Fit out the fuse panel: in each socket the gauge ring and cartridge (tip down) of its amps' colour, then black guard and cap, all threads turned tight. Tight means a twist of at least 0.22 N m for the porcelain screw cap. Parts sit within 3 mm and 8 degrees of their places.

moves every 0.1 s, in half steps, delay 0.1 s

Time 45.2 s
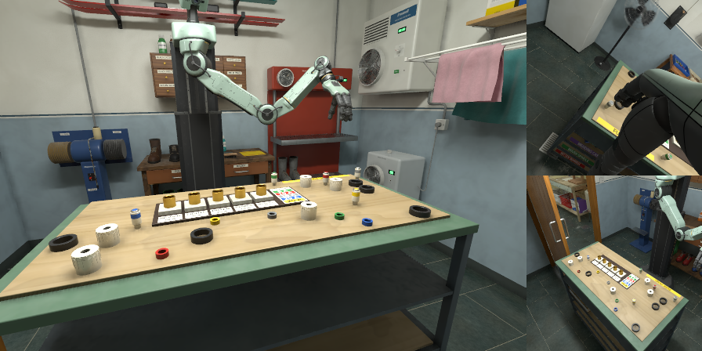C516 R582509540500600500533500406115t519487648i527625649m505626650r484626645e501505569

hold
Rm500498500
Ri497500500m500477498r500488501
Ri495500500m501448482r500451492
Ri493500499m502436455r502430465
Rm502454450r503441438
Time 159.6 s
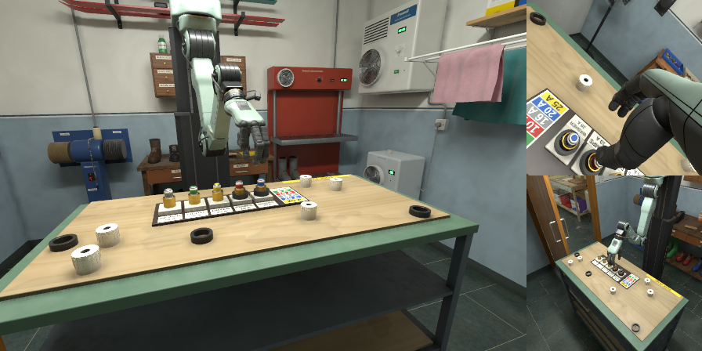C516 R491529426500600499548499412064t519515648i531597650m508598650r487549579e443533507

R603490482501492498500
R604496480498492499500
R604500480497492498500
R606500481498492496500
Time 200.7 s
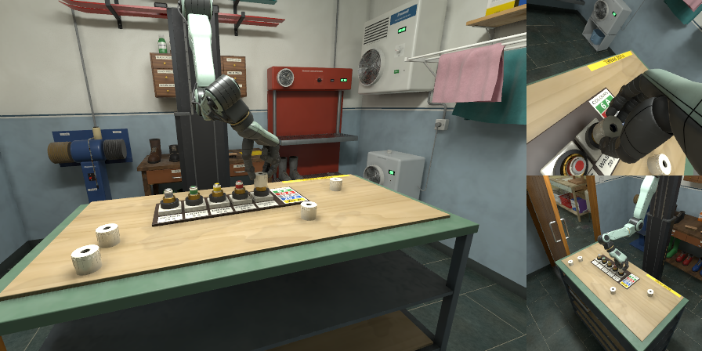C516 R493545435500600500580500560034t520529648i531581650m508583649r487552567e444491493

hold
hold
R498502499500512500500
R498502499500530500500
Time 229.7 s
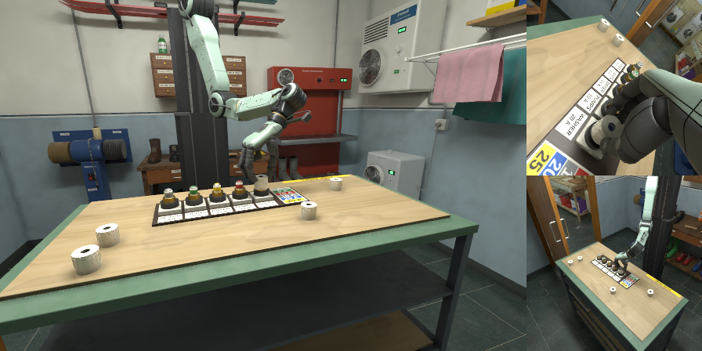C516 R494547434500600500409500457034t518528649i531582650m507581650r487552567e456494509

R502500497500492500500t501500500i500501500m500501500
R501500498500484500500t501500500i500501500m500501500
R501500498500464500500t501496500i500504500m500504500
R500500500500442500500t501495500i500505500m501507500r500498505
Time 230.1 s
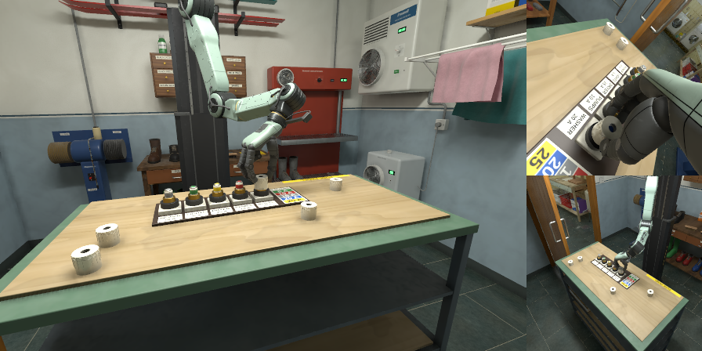C516 R494547434500600500413500451038t518527649i531583650m507583650r487552567e455494510

R499500502500434500500t501496500r500496508
R499500502498432499500t501499500m501503500r500497509
R500500500498432499500r500499507
R498500499498432499500t500501500m500499500
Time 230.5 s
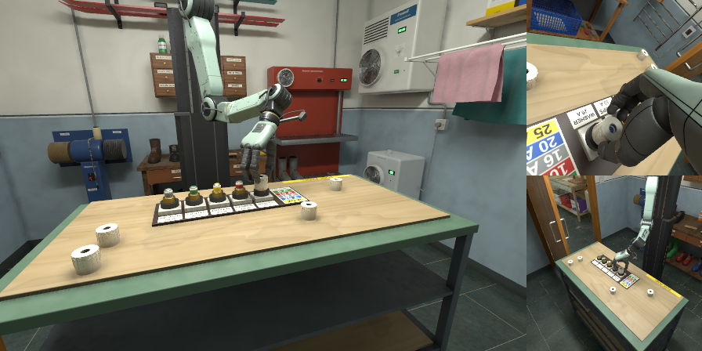C516 R494547434500600500445500417047t519522649i531588650m508590650r487549575e445498520

R497500501500432500500r500500503
R499500502500434500500
R500500500499436497500
R500500500499440497500
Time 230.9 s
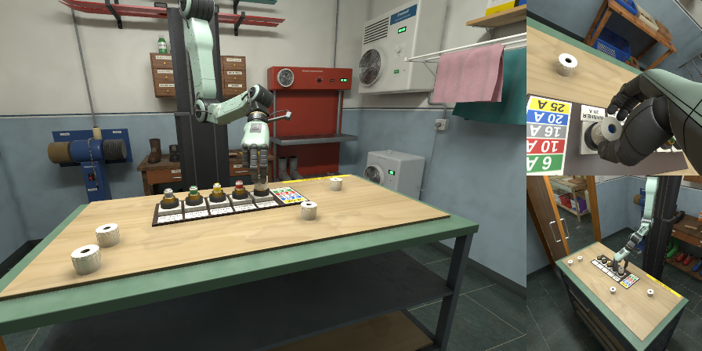C516 R494547434499600501494501400046t519523649i531588650m508589650r487548579e435499528

R500502500499444497500
R499502502500446500500
R498500499500446500500
R498500499501446498500
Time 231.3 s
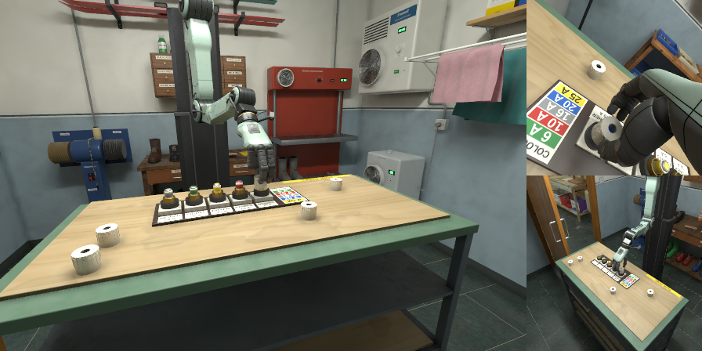C516 R494547434499600500537500407046t519523649i531588650m508589650r487548580e431500531

R500500500501446498500
R500500500500446500500
R500500500500444500500
R500500500500440500500
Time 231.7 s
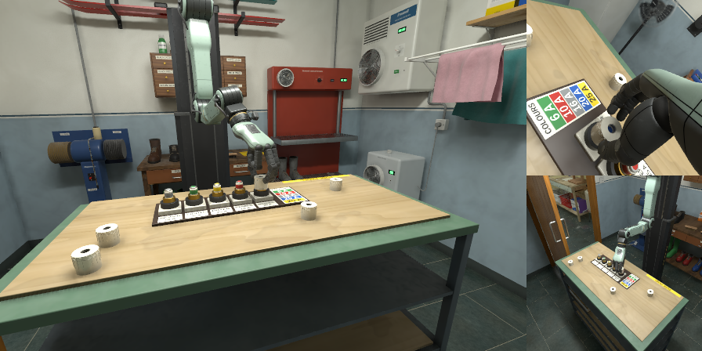C516 R494547434500600500572500431046t519523649i531588650m508589650r487548580e432500529

R498500499500436500500
R498500499500434500500
R500500500502432501500
R500500500502432501500
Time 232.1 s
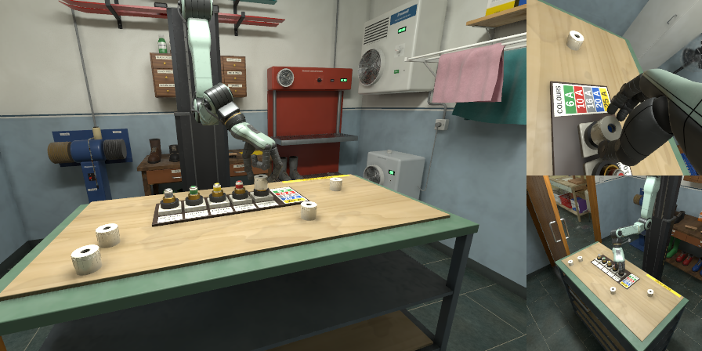C516 R494547434500600499596500472046t519523649i531588650m508589650r487548580e435499519

R499500497502434501500
R500500500502432501500
R500500500502432501500
R500500500502438501500
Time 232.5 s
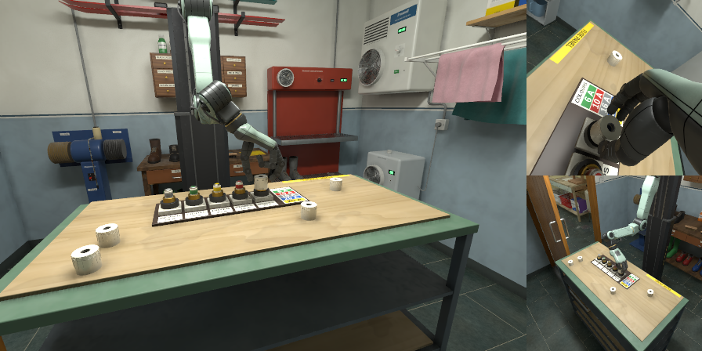C516 R494547434500600499597500524046t519523649i531588650m508589650r487548580e440495504

R500500500502450501500
R500500500502466501500
R500500500502484501500
hold
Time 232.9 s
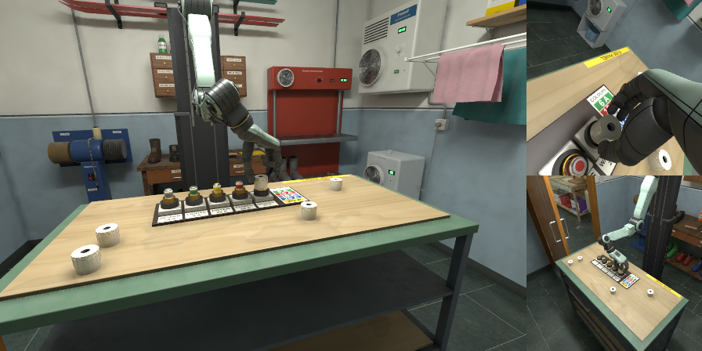C516 R494547434501600500581500559046t519523649i531588650m508589650r487548580e444491493

hold
R500500500499502502500t500501500m500498500
R500500500499504502500t500505500i500496500m500495500
R500500500500504500500m500495500
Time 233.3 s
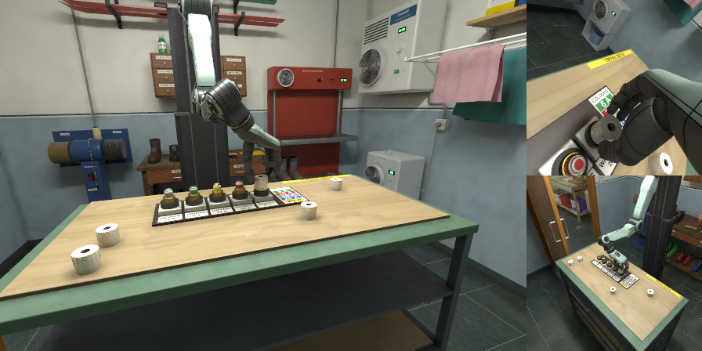C516 R494547434500600500580500560046t519523649i531588650m508588650r487548580e445490492

R500500500500504500500t500504500i500496500m500495500
R500500500500506500500t500499500i500496500m500495500
R499500502500506500500i500496500m500498500
R499500502500512500500t500501500i500501501
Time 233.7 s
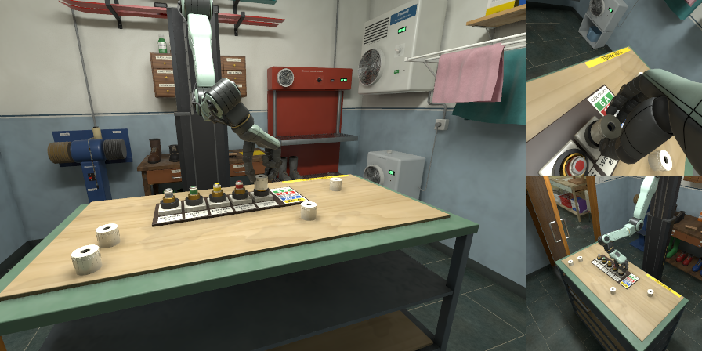C516 R494547434500600500582500557037t519527649i531584650m508583650r487548580e444491493

R500500500500524500500t501509499i499498500m500496499r500500499
R498500499500544500500t501516497i499495498m500493497r500500496
R498500499500562500500t502520495i499492497m500491496
R499500502498570499500i499492498r500500496
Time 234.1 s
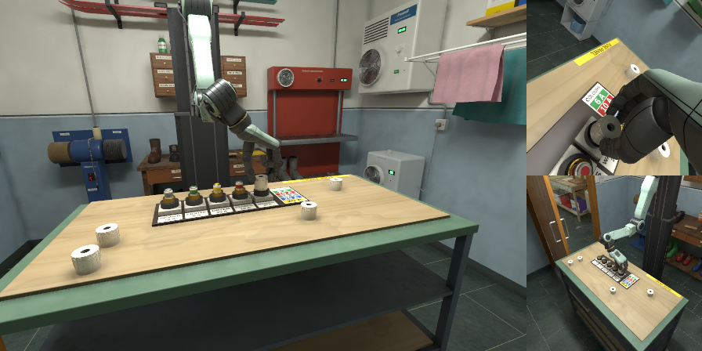C516 R494547434499600500592500540034t519529649i531583650m508581650r487549578e442493498

R501498503498572499500t502518496i499491498m499490497r500500497
R502498501498572499500r500500497
R502500501498572499500t503518496r500500497
R502500501498570499500m500491497r500501497
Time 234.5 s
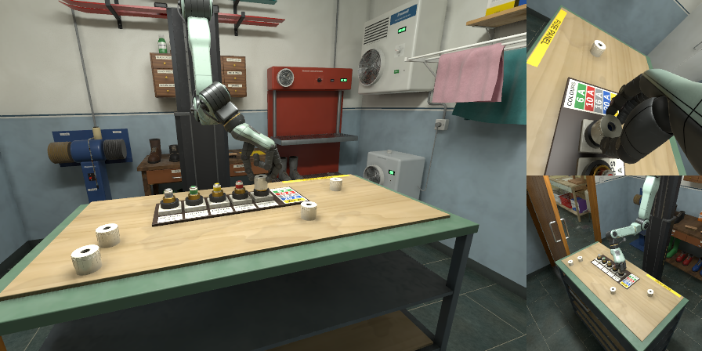C516 R494547434500600501599501486033t518529648i531582649m508580649r487549573e437498514

R502498501498566499500
R503498499498562499500r500501497
R503500499498558499500
R504498500499556502500
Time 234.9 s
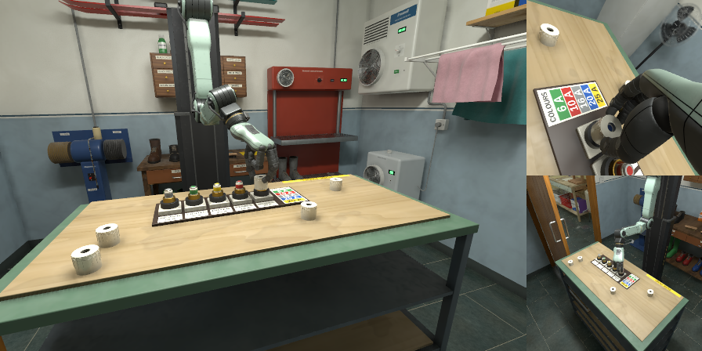C516 R494547434500600501579500439033t518529648i531582649m508580649r487550570e433499527

R504498500499554502500t504519495r500502499
R503500499498554499500
R503498499498554499500
R504498500499552502500
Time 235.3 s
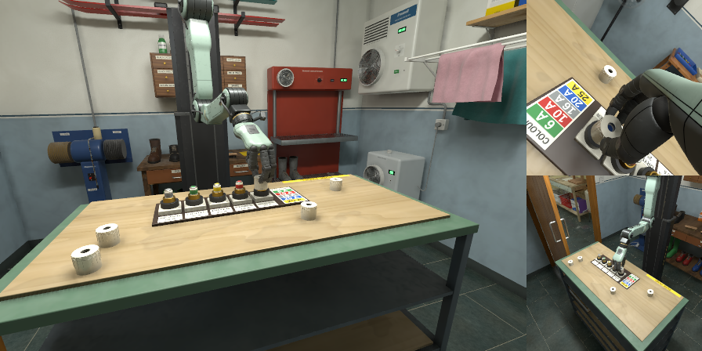C516 R493547434500600501547500412033t518529648i531582649m508580649r487551568e431500532

R505498499499552502500
R504498498500556500500
R504498498500560500500
R505498499499562502500
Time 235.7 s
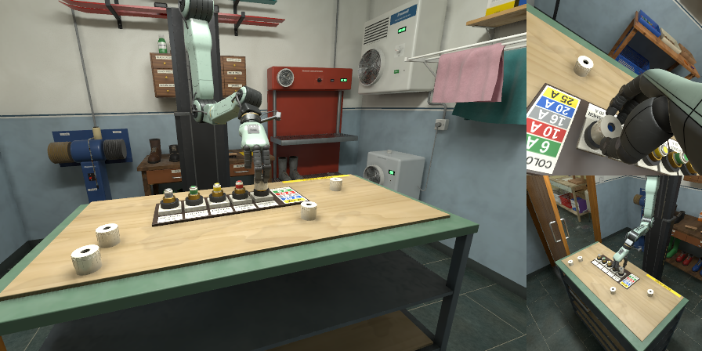C516 R493547434501600501507500400033t518529648i531582649m508580649r487552568e433500530

R504498498499566502500
R504498498501572503500
R505498496501574503500
R505498496502572501500
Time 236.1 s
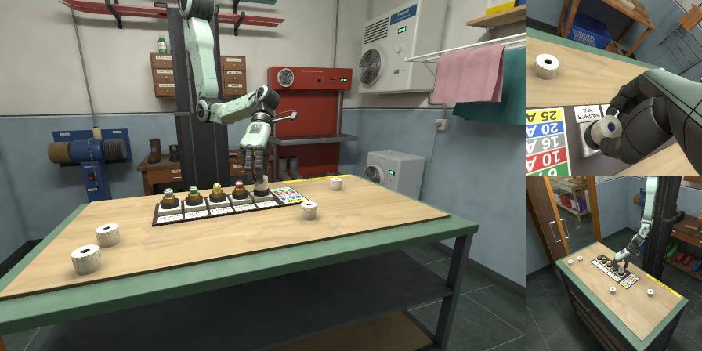C516 R493547434501600500457500410033t518529648i531582649m508580649r487552568e441499523

R504498498502572501500
R504498498501566503500
R505498496501554503500
R502498497502536501500t506520495r499500499
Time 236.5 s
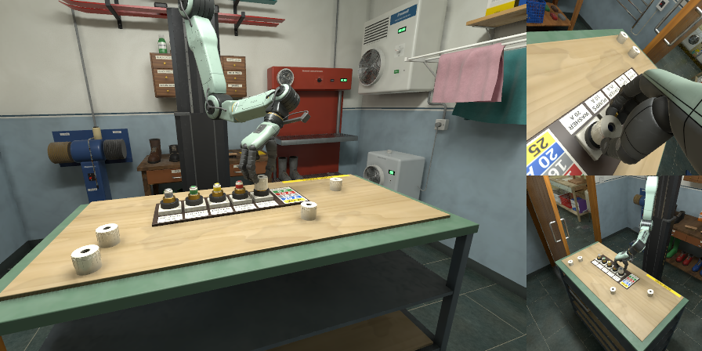C516 R494547434500600500417500444033t518529648i531581649m508580649r487552568e453495513

R502498497500516500500
hold
hold
R500500500500500500500
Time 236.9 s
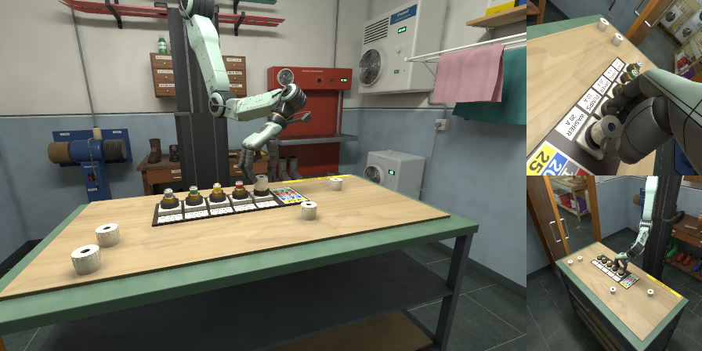C516 R494547435500600499409500459033t518529648i531582649m508580649r486552567e456494509

hold
R501500498
hold
Rt504518496i498493499m500492498
R500500496502498501500t502508499i499497500m500497499
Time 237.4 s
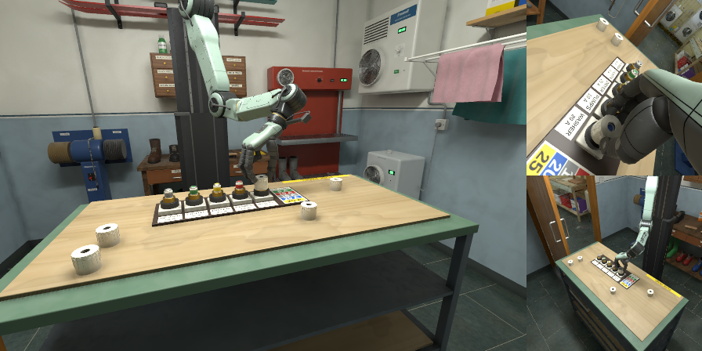C516 R494547435500600499409500459033t519529648i531582649m508580649r486552567e456494509

R501498494502496501500t500499500i501500500m500500499
R503498495502496501500i501500500m500501500
R503498495500496500500i500501500
R502498497500492500500t501500500i500502500m500501500
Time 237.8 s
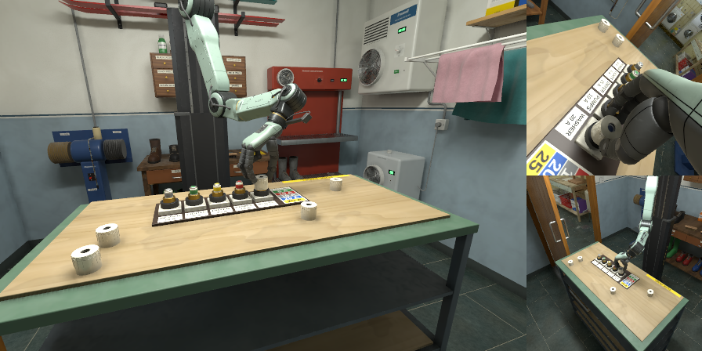C516 R494547434500600500410500457036t519527649i531582650m507581649r486552567e456494509

R501500498502488501500t501499500i500503500m500502500
R503500499502468501500t501496500i500505500m500506500r500499502
R502500501500444500500t501496500m501508500r500498506
R499500502500432500500t500498500m501505500
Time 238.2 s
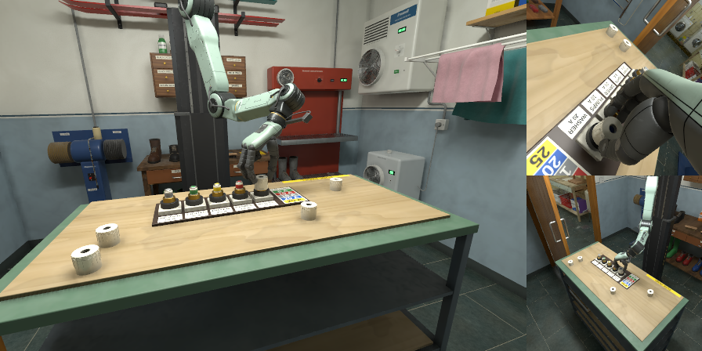C516 R494547434500600500416500446041t519525649i531586650m507585650r486551567e454495511

R499500502500428500500r501499507
R499500502498426499500i500501500m500499500r501499506
R499500502498428499500r501499506
R498500499500430500500
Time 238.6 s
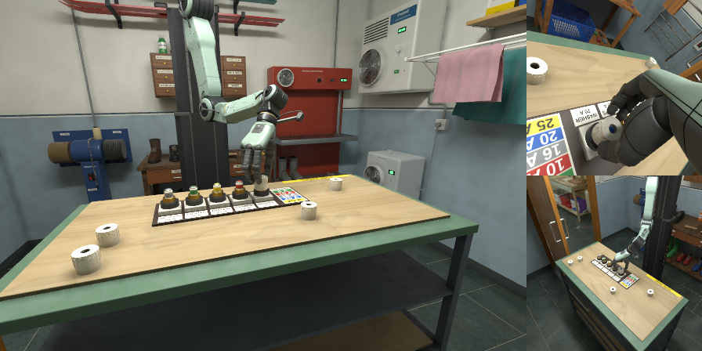C516 R494547434500600500456500410047t520523649i531588650m508590650r487549576e442498522

R498500499500432500500r500500502
R499500502499436497500
R499500502499442497500
R500500500498444499500
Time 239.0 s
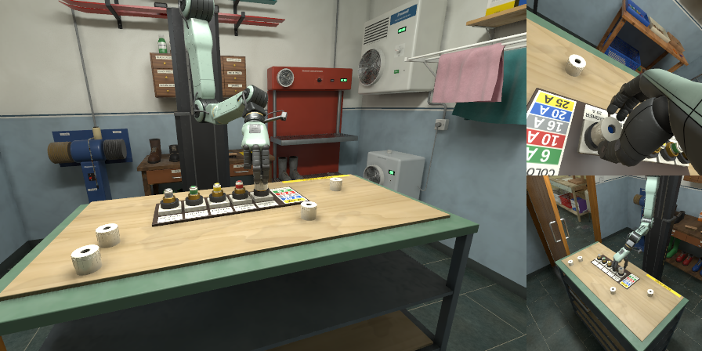C516 R494547434500600500506500400047t520523649i531589650m508589650r487549580e433500529

R500502500500446500500
R500502500500448500500
R500500500501448498500
R498500499501446498500
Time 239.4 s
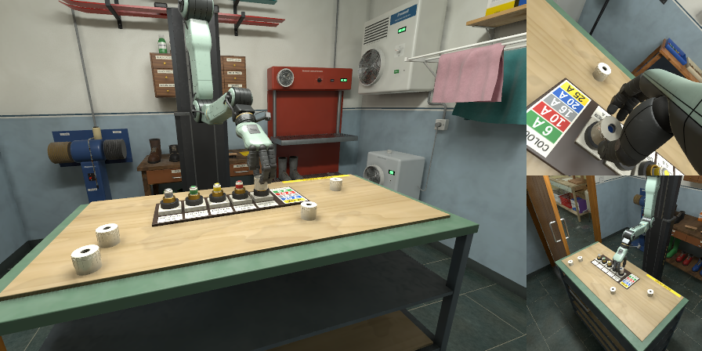C516 R494547434499600500546500411047t520523649i531589650m508589650r487549580e431500531

R498500499500444500500
R500500500500442500500
R500500500500440500500
R501500498500438500500
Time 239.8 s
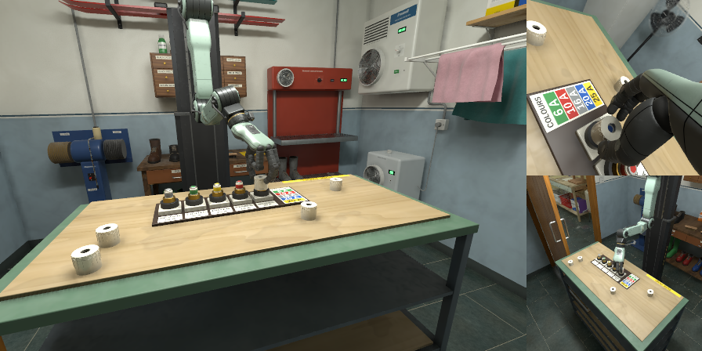C516 R494547434500600500579500439047t519523649i531589650m508589650r487549580e433499527

R500500500502434501500
R498500499502430501500
R498500499502428501500
R500500500502428501500
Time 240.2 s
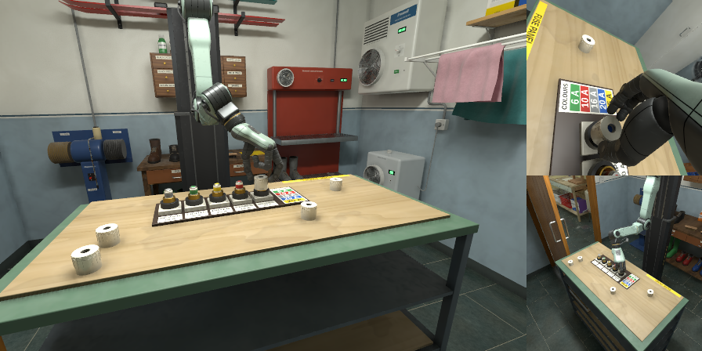C516 R494547434500600499599500485047t519523649i531589650m508589650r487549580e436498515

R500500500502428501500
R500500500502428501500
R500500500502428501500
R500500500502434501500
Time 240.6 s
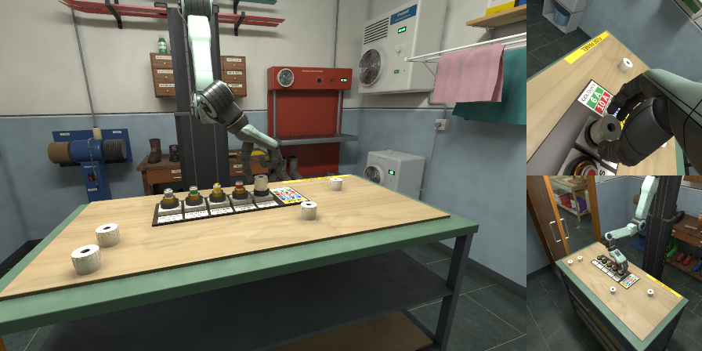C516 R494547434500600499592500540047t520523649i531589650m508589650r487549580e441493499

R500500500501446503500
R500500500501462503500
hold
R500500500500496500500
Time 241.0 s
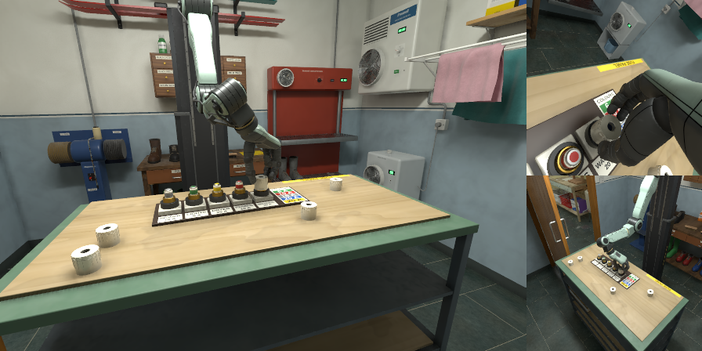C516 R494547434500600500568500574047t519523649i531589650m508589650r487549580e447488488

R499500502500500500500
hold
R500500500t500503500i500498500m500497500
R501500498500502500500t500505500i500495500m500495500
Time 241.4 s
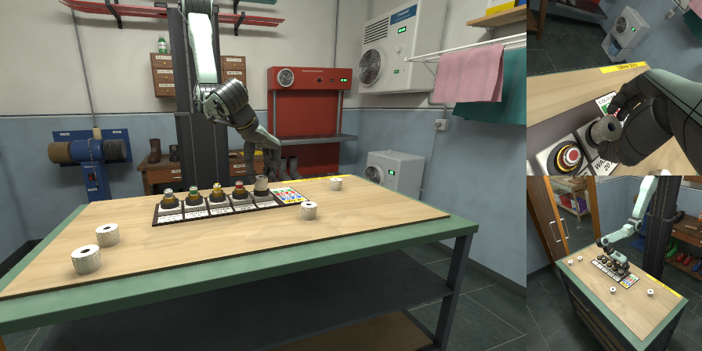C516 R494547434500600500566500575047t519523649i531589650m508589650r487549580e447488488

R500500500500504500500m500495500
R500500500500504500500t500504500i500495500m500495500
R500500500500504500500t500504500i500495500m500495500
R500500500500504500500t500499500i499500500m500495500
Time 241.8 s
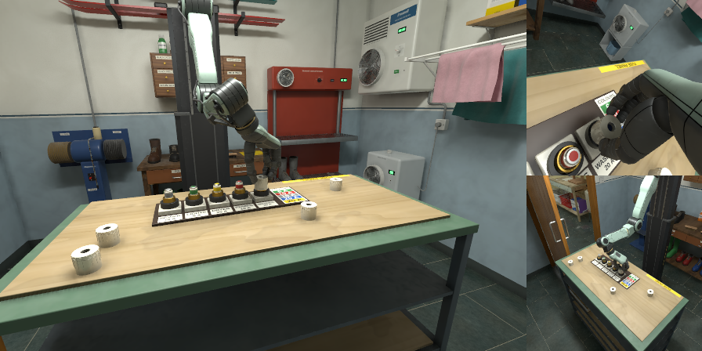C516 R494547434500600500568500573037t520528649i531584650m508583650r487549580e447488488

R500500500500508500500t500503499i499498499m500499499
R498500499500516500500t501516496i499492498m500494497r500500497
R498500499500530500500t502524494i499489497m500491496r500500496
R500500500500550500500t503522495
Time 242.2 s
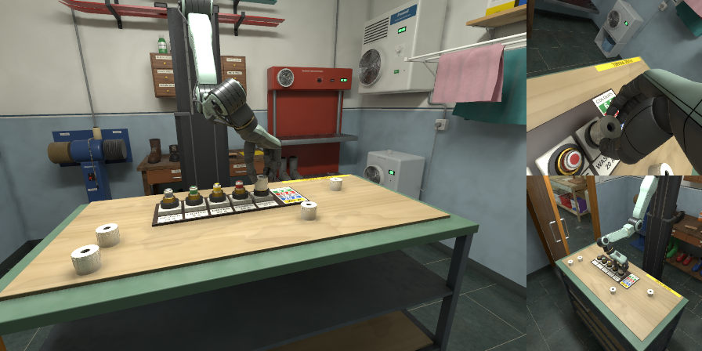C516 R494547434500600500573500568035t519529648i531583650m508581650r487549579e446489490

R499500502500564500500i498489498m499490497r500500497
R499500502498570499500t503522494i498488497m499489496r500500497
R501500503498572499500t504525493i498486497m499488496r500500497
R501500503500572500500t504528491i498485496m500487495r500500497
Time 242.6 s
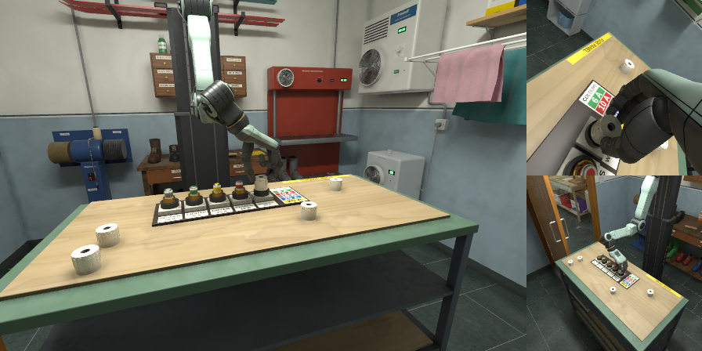C516 R494547434500600500596500529033t519530648i531583650m508581649r487549574e440494502

R501500503500572500500t504530491i498484496m500486495r500501497
R501500503498572499500r500501497
R501500503498570499500r500501497
R501500503499566502500
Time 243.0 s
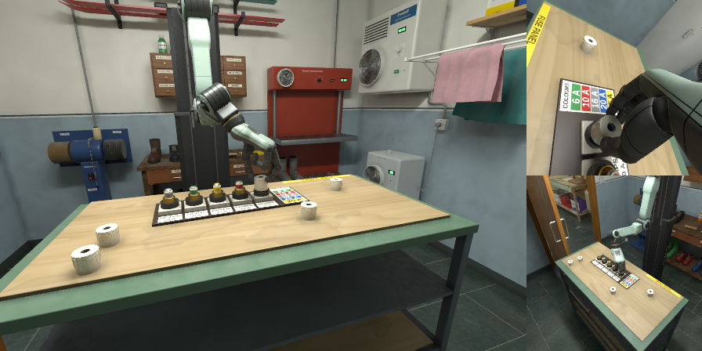C516 R494547434500600501597500474032t518530648i531582650m508580649r487550571e436498518

R502500501499562502500t505530490r499501498
R502500501498558499500
R501500503498556499500
R503500502499554502500
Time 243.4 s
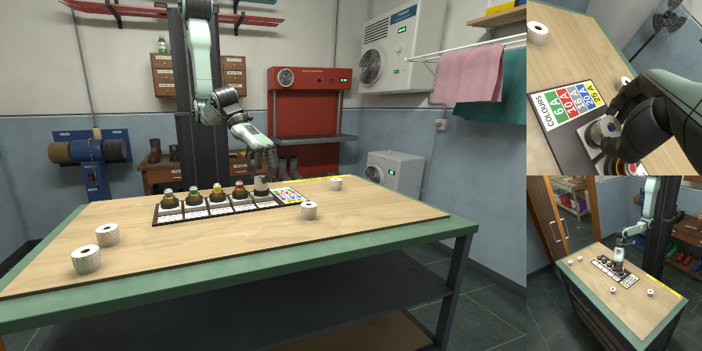C516 R494547434500600501573500432032t518530648i531582650m508580649r486551568e432500528

R503500502499554502500
R503500502499554502500
R503500502499554502500
R502500501499554502500
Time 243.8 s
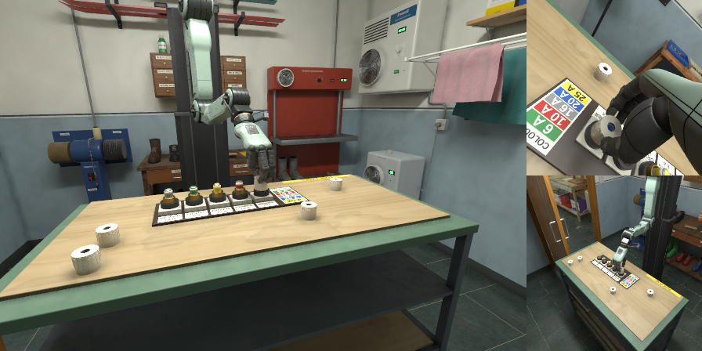C516 R493547434500600500539500408032t518530648i531582650m508580649r486551568e431500532

R502500501500554500500t506530491m499486495r500501500
R504500500500558500500
R504500500501560503500
R503500499501552503500
